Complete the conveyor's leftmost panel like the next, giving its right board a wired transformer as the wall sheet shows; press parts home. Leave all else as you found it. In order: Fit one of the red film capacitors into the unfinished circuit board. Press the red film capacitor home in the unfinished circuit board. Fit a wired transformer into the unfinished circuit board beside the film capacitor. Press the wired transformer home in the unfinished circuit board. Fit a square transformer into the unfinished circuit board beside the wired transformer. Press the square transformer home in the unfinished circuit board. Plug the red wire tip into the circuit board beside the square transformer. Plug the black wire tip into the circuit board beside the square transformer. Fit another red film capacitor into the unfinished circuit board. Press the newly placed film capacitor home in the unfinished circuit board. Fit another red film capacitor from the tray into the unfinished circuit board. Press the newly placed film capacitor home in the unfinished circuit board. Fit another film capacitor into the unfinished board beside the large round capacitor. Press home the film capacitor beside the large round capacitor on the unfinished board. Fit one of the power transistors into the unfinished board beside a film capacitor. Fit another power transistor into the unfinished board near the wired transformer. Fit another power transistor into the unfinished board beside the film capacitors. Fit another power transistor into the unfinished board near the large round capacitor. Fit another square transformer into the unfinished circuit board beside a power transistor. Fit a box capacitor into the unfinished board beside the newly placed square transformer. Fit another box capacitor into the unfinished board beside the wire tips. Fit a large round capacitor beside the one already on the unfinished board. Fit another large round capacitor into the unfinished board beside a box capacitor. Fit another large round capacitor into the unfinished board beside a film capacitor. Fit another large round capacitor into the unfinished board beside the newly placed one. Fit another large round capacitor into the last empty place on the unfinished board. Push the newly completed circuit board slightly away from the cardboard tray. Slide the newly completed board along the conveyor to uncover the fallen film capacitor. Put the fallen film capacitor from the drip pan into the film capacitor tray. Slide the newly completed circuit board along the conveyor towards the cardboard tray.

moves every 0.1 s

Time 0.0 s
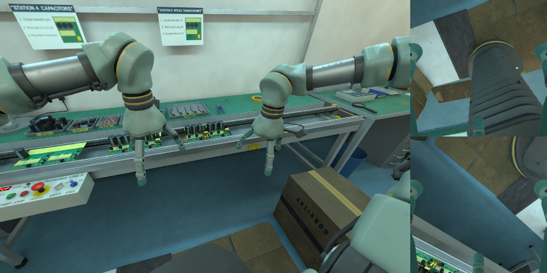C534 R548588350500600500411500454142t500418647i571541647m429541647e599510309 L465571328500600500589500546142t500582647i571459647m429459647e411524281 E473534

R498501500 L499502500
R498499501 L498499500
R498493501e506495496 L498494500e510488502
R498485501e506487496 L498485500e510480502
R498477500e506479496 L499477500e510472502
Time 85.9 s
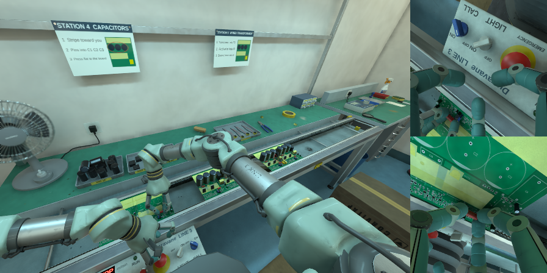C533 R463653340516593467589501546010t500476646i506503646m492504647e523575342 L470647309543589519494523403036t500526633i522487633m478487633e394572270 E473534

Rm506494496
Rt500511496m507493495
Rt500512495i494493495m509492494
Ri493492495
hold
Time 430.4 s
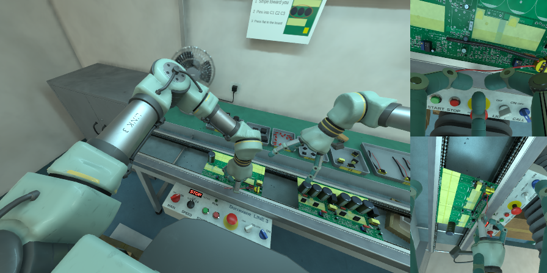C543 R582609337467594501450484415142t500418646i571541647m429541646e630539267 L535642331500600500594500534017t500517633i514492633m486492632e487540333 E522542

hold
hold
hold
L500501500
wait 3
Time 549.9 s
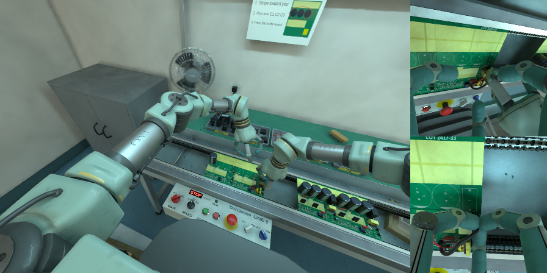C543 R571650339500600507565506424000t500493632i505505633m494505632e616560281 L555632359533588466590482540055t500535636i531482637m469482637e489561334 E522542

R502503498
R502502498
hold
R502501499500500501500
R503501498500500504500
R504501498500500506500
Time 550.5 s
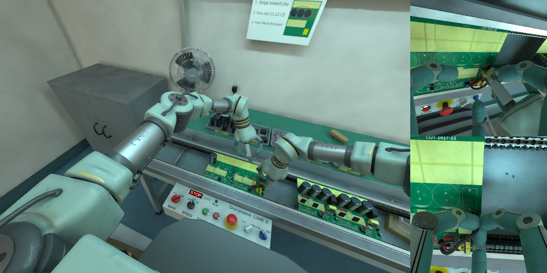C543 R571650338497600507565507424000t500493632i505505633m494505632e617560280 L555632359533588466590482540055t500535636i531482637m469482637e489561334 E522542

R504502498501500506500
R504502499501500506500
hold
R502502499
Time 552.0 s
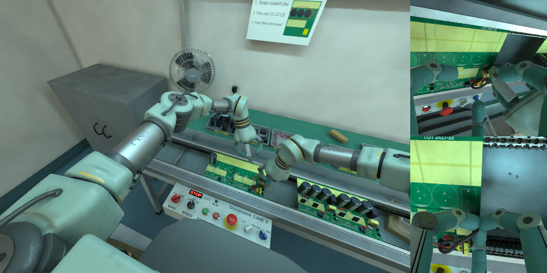C543 R572651339490599508564512424000t500493632i505505633m494505632e620563278 L555632359533588466590482540055t500535636i531482637m469482637e489561334 E522542

hold
R501503499
hold
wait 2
R502502498
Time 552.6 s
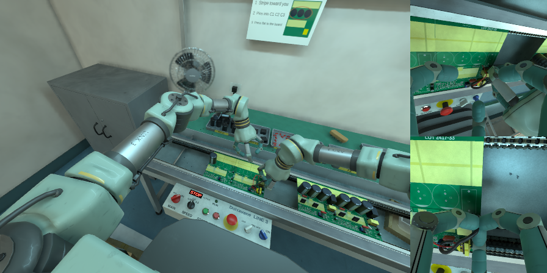C543 R572651339490599508564512424000t500493632i505505633m494505632e620563278 L555632359533588466590482540055t500535636i531482637m469482637e489561334 E522542

R502501498
R502500498
Rt500524477i471482462m528483465
R502500499t500517484i478486473m522486475
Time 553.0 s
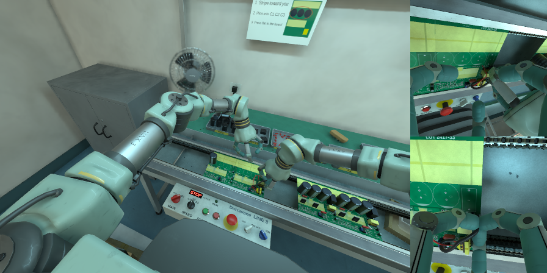C543 R572650339490599508564512424000t500493632i505504633m494505632e620563278 L555632359533588466590482540055t500535636i531482637m469482637e489561334 E522542

Rt500502495i495495491m506496492
Rt500491500i509503499m493503500
Rt500489501i511505500m490505501
Rt500489502i513506501m489506502
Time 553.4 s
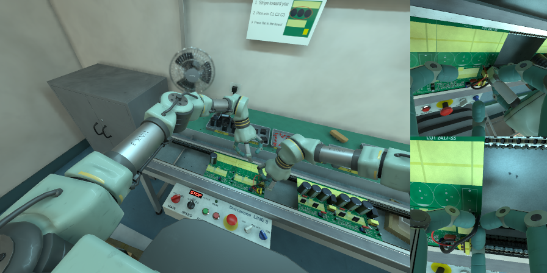C543 R572650339490599508564512424013t500484632i512507632m488507631e620562278 L554632359533588466590482540055t500535636i531482637m469482637e489561334 E522542

Rt500494501i507504501m492505502
Rt500499500i502501501
Rm499501501
Rm502499500
Rt500501500
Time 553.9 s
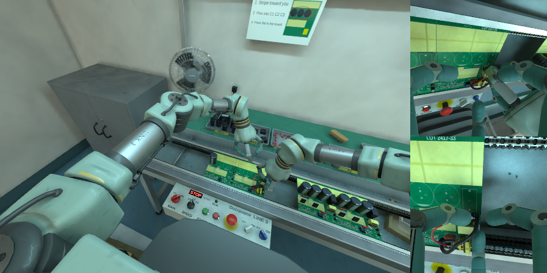C543 R572650339490599508564512424022t500481632i516509633m483510633e620562278 L554632359533588466590482540055t500535636i531482637m469482637e489561334 E522542

hold
hold
R502499498
R502497498
R503494498
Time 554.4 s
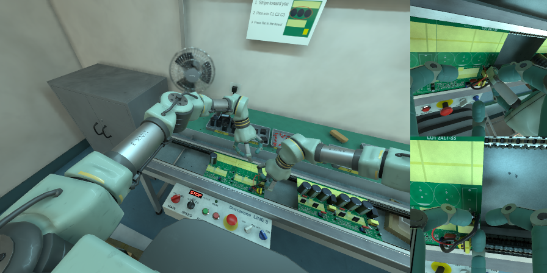C543 R572649338490599508564512424020t500482632i516509633m484509632e620562277 L554632359533588466590482540055t500535636i531482637m469482637e489561334 E522542

R503491499
R504488499
R504484499t500495500i504502500m496502500
R503481499t500493500i506504500m494504500
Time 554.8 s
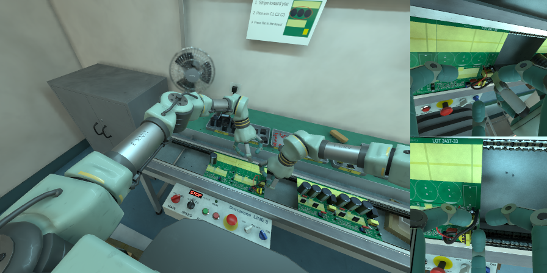C543 R573645338490599508564512424021t500481632i516509633m484509633e621559277 L554632359533588466590482540055t500535636i531482637m469482637e489561334 E522542

R502478501t500496500i503502500m497502500
R502478501t500491500i508505500m492505500
R501479502
R501486501
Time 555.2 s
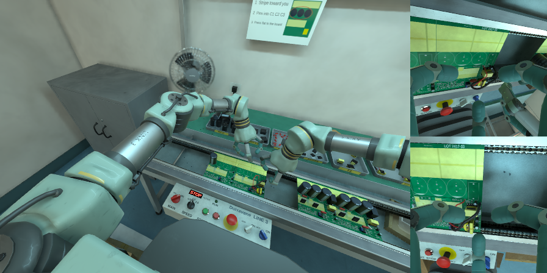C543 R573636339490599508564512424039t500472632i524514633m477514633e622554276 L554632359533588466590482540055t500535636i531482637m469482637e489561334 E522542

hold
hold
hold
R502487497 L490487494503503501500t500502503i503499504m498499504
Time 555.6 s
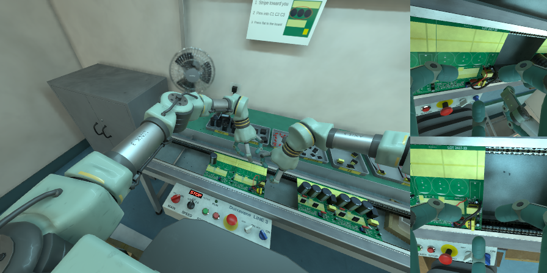C543 R573635340490599508564512424045t500469632i526515633m474515633e622552276 L554632359533588466590482540055t500535636i531482637m469482637e489561334 E522542

R503474494 L478475489506506502500t500510511i510494510m490495510
R505467486500500499500 L463471483509510502500t500518510i517491509m484491509
R507472476499500498500 L455478478510513503500t500525507i521488506m479488506
R511477470498500498500 L451483477511514503500t500528502i523487502m477487502
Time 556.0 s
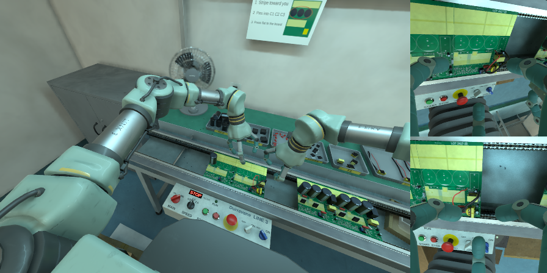C543 R574624335491599508564512424045t500469633i526515633m474515633e625545272 L543623354528592471594480529088t500551646i546474646m454474647e473549337 E522542

R512480467498500498500 L451485477511515504500t500529500i524486500m476486500
R513482467498500498500 L451486477511515505500t500518500i518489499m482489499
R512482467498499498500 L451485476510515505500t500511500e435473491
R512481467498499498500 L450485476510515505500t500505500e436475488
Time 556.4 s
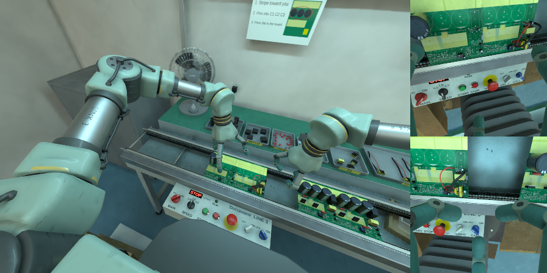C543 R577618325494600506564509424045t500469633i526515633m474515633e632538264 L526618348520596480598482510142t500578647i569460646m431460647e457537336 E522542

R512480467498500497500 L450485477510516506500
R512481467498500497500 L451485477509516506500
R512481467497500498500 L452485477509516507500
R512481467497500498500 L452486477508515507500
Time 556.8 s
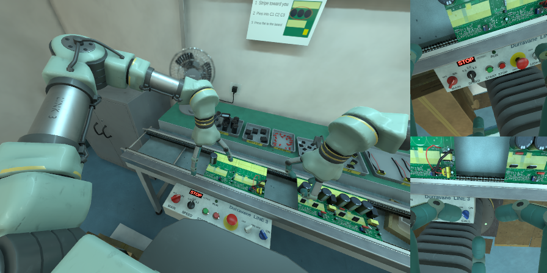C543 R581609312497600503565505424045t500469633i526515633m474515633e637532256 L504612339509599491598489486142t500582647i571459646m429459646e442527331 E522542

R512481469498500498500e487473504 L453486478508515507500e434498477
R511484473498500498500e486476508 L461488481506513506500e438504478
R509489480e484480513 L471491486505510505500
R506494489 L485496492
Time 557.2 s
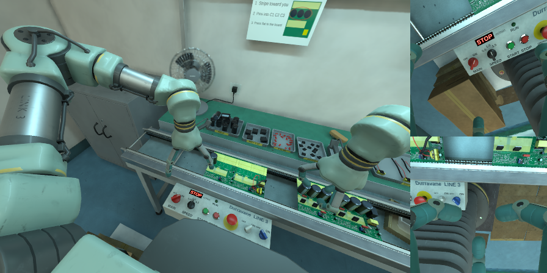C543 R584603303499600501565502424045t500469633i526515633m474515633e640527248 L490608333502600498595497470142t500582647i571459646m429459646e430523326 E522542

L495499497501502502500
hold
R503501500
hold
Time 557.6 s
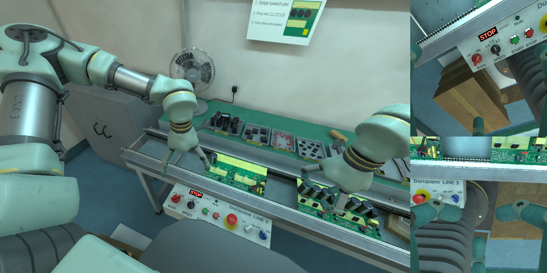C543 R585602301499600501565501424045t500469633i526515633m474515633e640526247 L486607332500600500594500467142t500582647i571459646m429459646e429523325 E522542

hold
hold
R503500499
R503500500
hold
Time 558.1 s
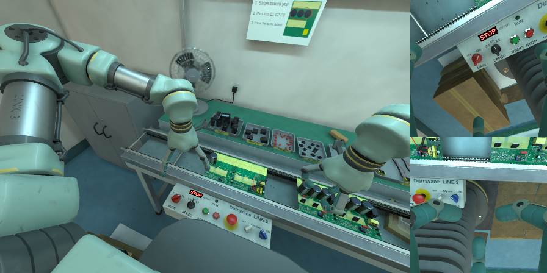C543 R585602301499600501565501424045t500469633i526515633m474515633e640526247 L486607332500600500594500467142t500582647i571459646m429459646e429523325 E522542

R503500500
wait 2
Rt500498502i502501502m498501502
Rt500488510i511507510m489506510
Rt500469515i527516515m472516515
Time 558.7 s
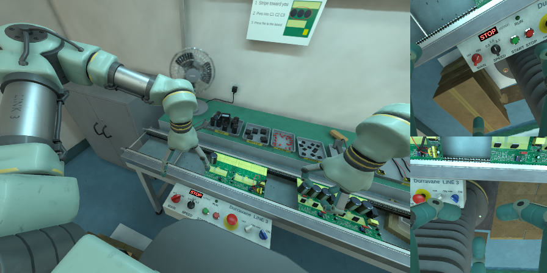C543 R585602301499600501565501424051t500466636i529517636m471517635e640526247 L486607332500600500594500467142t500582647i571459646m429459646e429523325 E522542

Rt500456512i537521512m463521512
Rt500462505i533519505m466519505
Rt500476499i522512499m479512499
hold
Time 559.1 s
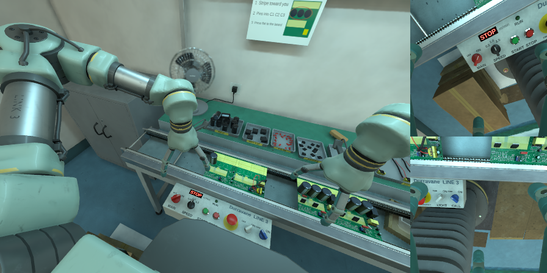C543 R585602301499600501565501424140t500421648i567539648m432539647e640526247 L486607332500600500594500467142t500582647i571459646m429459646e429523325 E522542

Rt500497499
hold
Rt500511500i493496500m508496500
Rt500513500i490494500m511494500
R503500499t500512500i490495500m510494500
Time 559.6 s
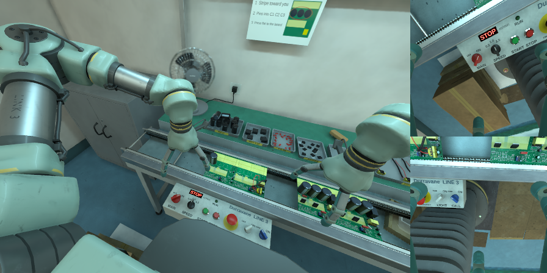C543 R585602301499600501565501424132t500427647i565537647m436537647e640526247 L486607332500600500594500467142t500582647i571459646m429459646e429523325 E522542

Rt500508499i491495499m510494499
Rt500506500i491495500m510494500
Rt500505500i490495500m510494500
Rt500505500i490494500m511494500
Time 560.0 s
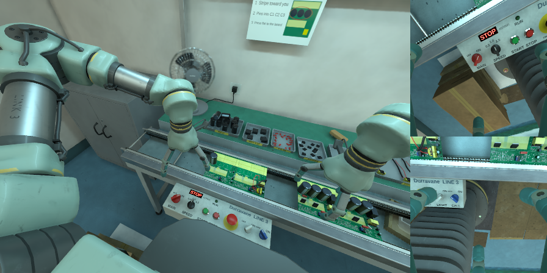C543 R585602301499600501565501424108t500436647i554531647m448530647e640526247 L486607332500600500594500467142t500582647i571459646m429459646e429523325 E522542

Rt500506500i490494500m511494500
Rt500508500i490494500m511494500
Rt500508500i490494500m511494500
Rt500509500i490494500m510494500 L503499500
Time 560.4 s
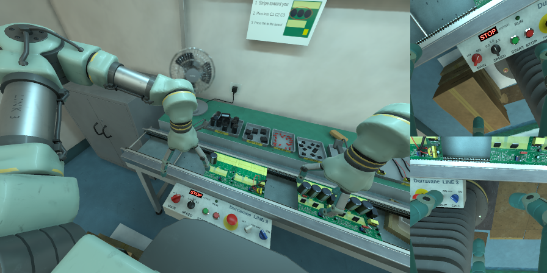C543 R585602301499600501565501424085t500444647i542524647m460523647e640526247 L486607332500600500594500467142t500582647i571459646m429459646e429523325 E522542

Rt500508500i490494500m510494500
Rt500509500i489494500m510494500
Rt500511500i490494500m504497500
Rt500512500i495497500m504497500
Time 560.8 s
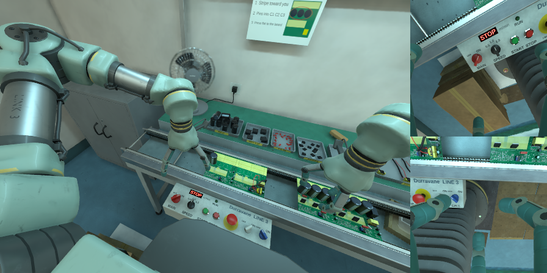C543 R585602301499600501565501424060t500455647i531518647m471517647e640526247 L487606332500600500594500467142t500582647i571459646m429459646e429522325 E522542

Rt500512500i496498500m503499500
Rt500502500m502499500
Rt500511497i483490494m517490494
Rt500505500i499499500m501500500 B500500499
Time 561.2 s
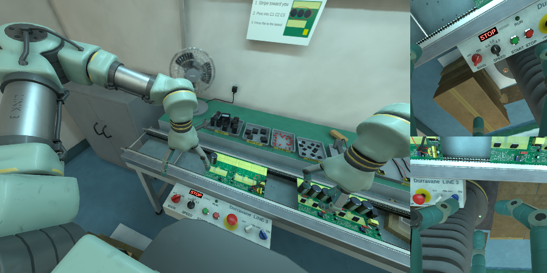C543 R585602301499600501565501424046t500464646i525514646m475514646e640526247 L487606332500600500594500467142t500582647i571459646m429459646e429522325 E522542

Rt500513497i487492495m513493495 B500497493
Rt500500501i507504502m492504502 B501492481
Rm494503502 B501487466
R506501499500500500500 B501482453
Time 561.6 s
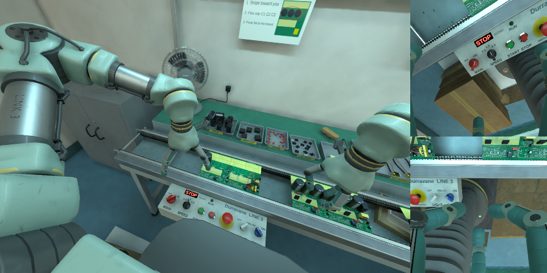C543 R586601300500600501565501424037t500471646i522512645m478513645e642526246 L487607332500600500594499467142t500582647i571459646m429459646e431522325 E522542

L506500499 B501477442
B501473434
B501471427
B501470424
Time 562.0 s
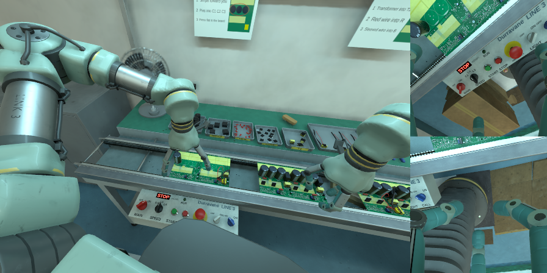C543 R586602300500600500565501424044t500470646i526515646m474515647e643526242 L487607331500600499594500467142t500582647i571459646m429459646e435522327 E522542

B501470423
B500471425
B500472429
B502470432
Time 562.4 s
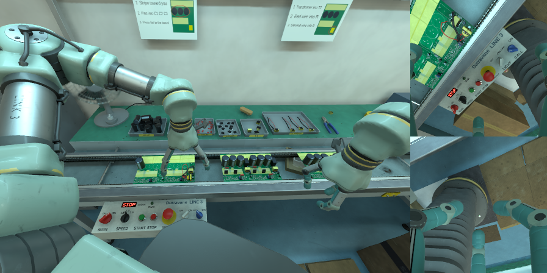C542 R584601304499600502565502424044t500469646i526515646m474515647e637527255 L485606335500600501594501467142t500582647i571459646m429459646e426524331 E522542

B502474444
B502484459
B501492474
B500498487
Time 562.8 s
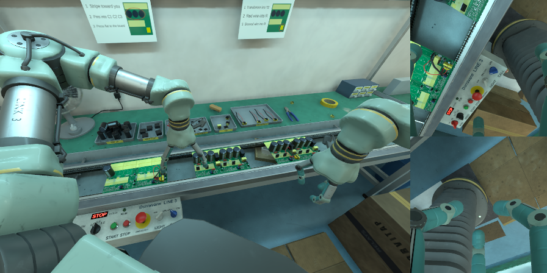C542 R581604307499600500565500424044t500469646i526515646m474515647e630527259 L482608339499600499595500467142t500582647i571459646m429459646e420527331 E522542

B502502492
B507505483
B513507467
B520509452
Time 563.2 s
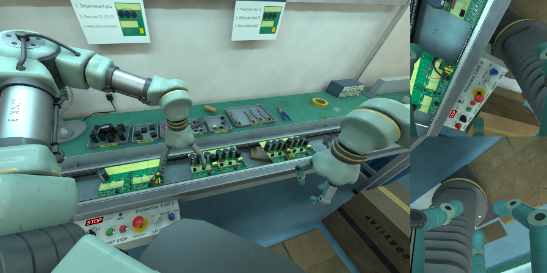C541 R582601308501600501566501424044t500469646i526515646m474515647e636527262 L484607339501600501595499467142t500582647i571459646m429459646e425526334 E522542

B527510441
B533511433
B535510427
B534510425
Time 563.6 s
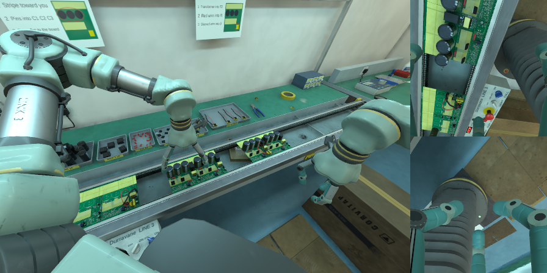C542 R583603307500600500565500424044t500469646i526515646m474515647e634527259 L484608338500600499594500467142t500582647i571459646m429459646e425526332 E522542

B532510428
R501500498 B529510434
B525509443
B520507454
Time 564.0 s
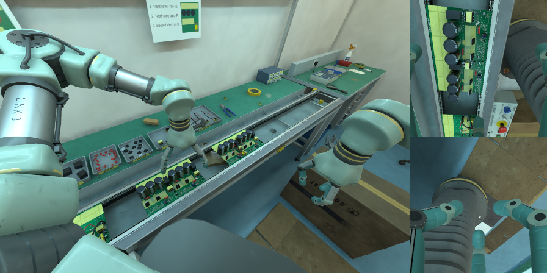C542 R583603307500600501565501424044t500469646i526515646m474515647e635527258 L484607338500600500594500467142t500582647i571459646m429459646e425526332 E522542

B514504468
B506500484
L505495490
hold
